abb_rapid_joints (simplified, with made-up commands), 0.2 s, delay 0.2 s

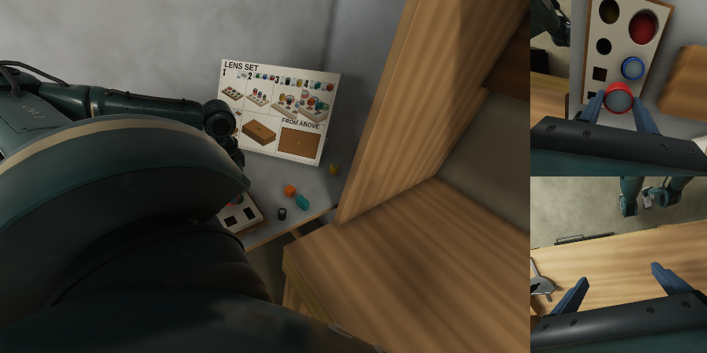R joints 126 70 -114 138 -75 88 -115, 297 -250 1070, 0 -1 -100, 0 100 -1, 110. L joints 81 115 -100 128 82 -74 10, 218 469 937, -1 0 -100, 7 100 0, 49. Torso joints 442. Base. Head 57 43. Camera 74 70 1375, 39 62 -68, 84 -54 0
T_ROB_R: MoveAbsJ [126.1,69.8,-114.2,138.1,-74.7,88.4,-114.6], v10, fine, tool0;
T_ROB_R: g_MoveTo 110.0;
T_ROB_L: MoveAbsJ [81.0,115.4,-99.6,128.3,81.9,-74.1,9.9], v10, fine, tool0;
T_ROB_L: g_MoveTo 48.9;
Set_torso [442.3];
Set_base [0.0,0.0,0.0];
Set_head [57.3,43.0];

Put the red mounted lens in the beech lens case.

T_ROB_R: MoveAbsJ [126.1,69.9,-114.1,138.1,-74.6,88.5,-114.6], v10, fine, tool0;
T_ROB_L: MoveAbsJ [79.0,130.8,-102.1,132.8,81.1,-70.7,-1.0], v400, fine, tool0;
T_ROB_L: g_MoveTo 40.6;
Set_base [-0.2,0.0,0.0];
Set_head [57.2,43.0];
